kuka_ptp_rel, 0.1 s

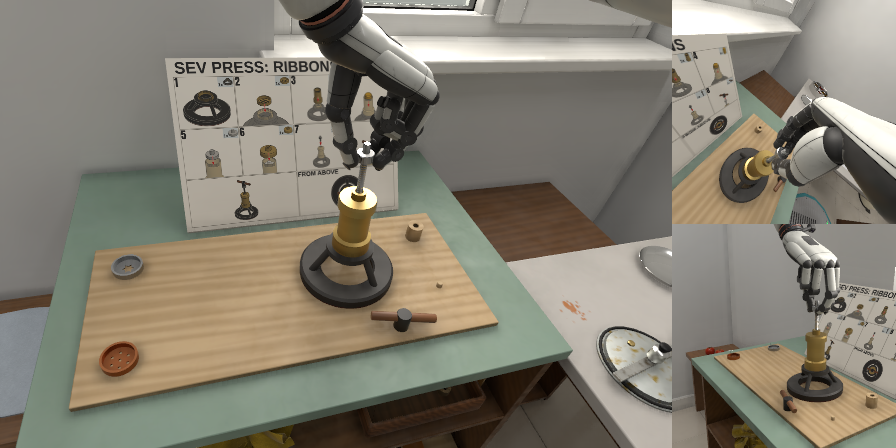R joints 0 45 58 -67 98 71, 763 -134 249, 0 0 -100, -6 -100 0, 16, tips 21 45 176, 34 82 178, 8 82 178, -15 61 80, -31 59 72. Torso joints 531. Camera 343 163 559, 64 -40 -65, -46 -88 10

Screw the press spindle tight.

PTP_REL {A1 0.05, A2 0.94, A3 -1.69, A4 -0.62, A5 2.21, A6 0.08}
GRIP(0.9)
